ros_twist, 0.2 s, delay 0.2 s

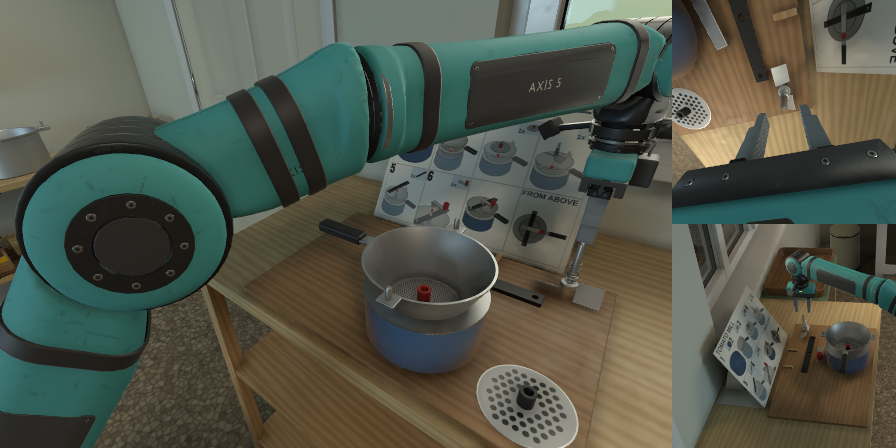R 970 -58 146, 0 0 -100, 92 40 0, 41. Camera 459 -291 424, 35 79 -49, 89 -44 -7

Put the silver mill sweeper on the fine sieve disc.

twist: {linear: {x: 0.001, y: 0.000, z: -0.099}, angular: {x: 0.05, y: 0.02, z: -0.04}}
gripper: {position: 0.041}
